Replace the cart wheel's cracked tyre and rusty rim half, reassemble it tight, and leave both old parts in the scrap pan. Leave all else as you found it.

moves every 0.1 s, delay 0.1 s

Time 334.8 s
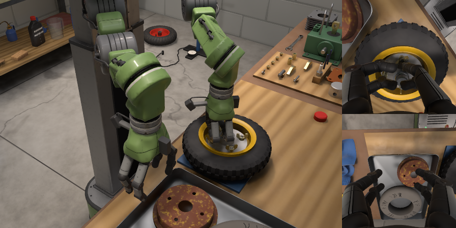C538 R485648382500600500559500581072t519456647i518544647m482544647r482456647e463609452 L528668437500600500499500600000t500501647i518489608m482489608r482511608e517602514

L493492497499514500500e498503497
L495487500499470500500e499498499
L496488504500445500500e499495501
L496493507500439500500t501500500
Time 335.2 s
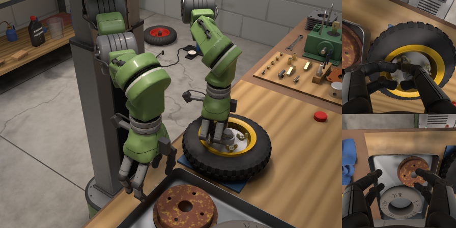C538 R484648382500600501559500581072t519456647i518544647m482544647r482456647e463610452 L526665435500600499523501597000t500496645i518489608m482489608r482511608e517603513

L496498509500438500500t500504501
L497499509500439500500t499504502
L497499509500439500500
L496499508500439500500t499502501
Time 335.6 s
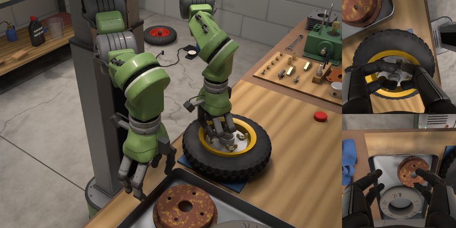C538 R484648382500600501559499581072t519456647i518544647m482544647r482456647e463609452 L524664438500600500441500581000t501498646i518489608m482489608r482511608e516600515

L496500508500438500500t500501500
L496502507500439500500
L498507506500439500500
L500510503499446500500
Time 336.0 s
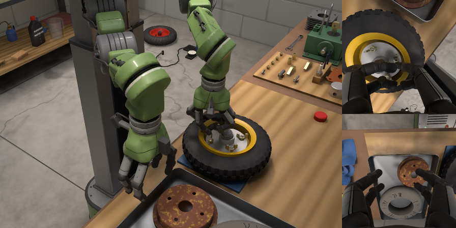C538 R484648382500600501559499581072t519456647i518544647m482544647r482456647e463609452 L523664441500600500400500508000t500500647i518489608m482489608r482511608e515597518

L504509503500486500500e502505501
Re500500499 L508503504500531500500e503511501
L510500503500556500500
L510499500500562500500t501497499
